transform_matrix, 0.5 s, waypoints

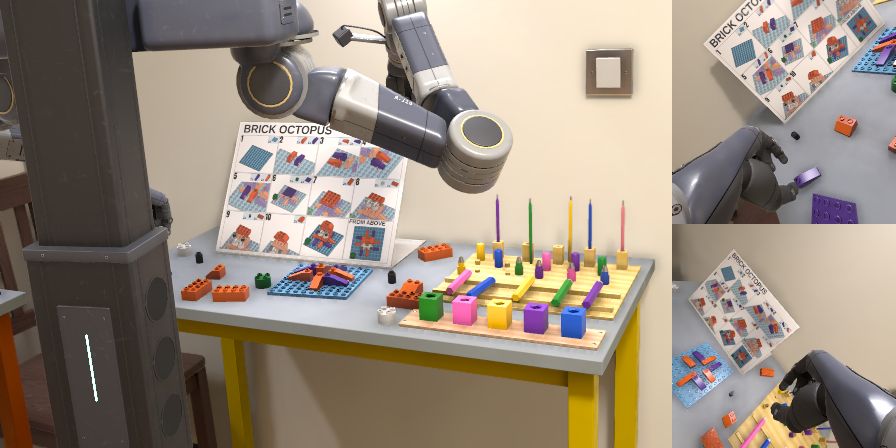R 398 -318 312, 0 0 -100, 99 17 0, 9, tips 15 30 124, 15 64 126, 6 43 74, -10 40 66, -22 40 59. L 453 226 76, 0 0 -100, -93 37 0, 16, tips 14 -25 125, 16 -69 125, 6 -43 74, -10 -40 66, -21 -39 60. Base. Camera -1179 -675 600, 92 29 -27, 28 -96 -7
right matrix: -0.171 0.985 0.001 0.398 0.985 0.171 0.002 -0.318 0.002 0.002 -1.000 0.312; gripper: 0.009; thumb: 0.015 0.030 0.124; index: 0.015 0.064 0.126; middle: 0.006 0.043 0.074; ring: -0.010 0.040 0.066; little: -0.022 0.040 0.059
left matrix: -0.370 -0.929 0.001 0.453 -0.929 0.370 -0.003 0.226 0.003 -0.002 -1.000 0.076; gripper: 0.016; thumb: 0.014 -0.025 0.125; index: 0.016 -0.069 0.125; middle: 0.006 -0.043 0.074; ring: -0.010 -0.040 0.066; little: -0.021 -0.039 0.060
base: 0.000 0.000 0.000

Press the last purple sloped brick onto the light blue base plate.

right matrix: -0.171 0.985 0.001 0.398 0.985 0.171 0.003 -0.318 0.003 0.002 -1.000 0.312; gripper: 0.008; thumb: 0.015 0.029 0.124; index: 0.015 0.063 0.126; little: -0.021 0.040 0.059
left matrix: -0.368 -0.930 0.000 0.453 -0.930 0.368 0.001 0.229 -0.001 0.001 -1.000 0.064; thumb: 0.014 -0.024 0.125; index: 0.015 -0.069 0.125; middle: 0.006 -0.043 0.075
